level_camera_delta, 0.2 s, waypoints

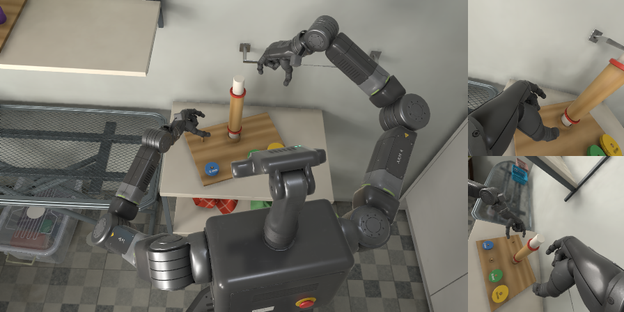R 167 855 884, 1 100 0, -85 1 53, 47, tips 15 4 124, 15 89 125, 7 43 74, -10 40 66, -22 39 59. L -40 1099 886, 81 55 21, 26 -1 -97, 47, tips 15 -4 124, 15 -89 125, 6 -43 74, -10 -40 66, -22 -39 60. Base. Camera 1217, 5 82 57, 100 -6 0

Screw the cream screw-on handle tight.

done
